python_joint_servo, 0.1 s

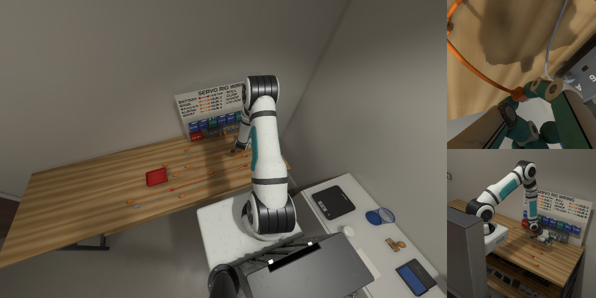R joints 15 54 117 29 -33 -7, 588 -206 75, 52 -41 -75, 60 -46 66, 38, tips 0 28 100, 15 -3 147, 16 22 108, -15 20 107, -12 -2 146. Torso joints 875. Camera 10 163 950, 53 -19 -83, -33 -95 0
arm.servo_j([0.258, 0.940, 2.043, 0.498, -0.574, -0.121])
arm.gripper.move(0.038)
arm.move_thumb(0.000, 0.028, 0.100)
arm.move_index(0.015, -0.003, 0.147)
arm.move_middle(0.016, 0.022, 0.108)
arm.move_ring(-0.015, 0.020, 0.107)
arm.move_little(-0.012, -0.002, 0.146)
torso.move(0.875)

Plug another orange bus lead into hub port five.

arm.servo_j([0.305, 0.952, 1.993, 0.119, -0.521, -0.043])
arm.move_index(0.007, -0.002, 0.143)
arm.move_ring(-0.015, 0.021, 0.107)
arm.move_little(-0.004, -0.002, 0.141)
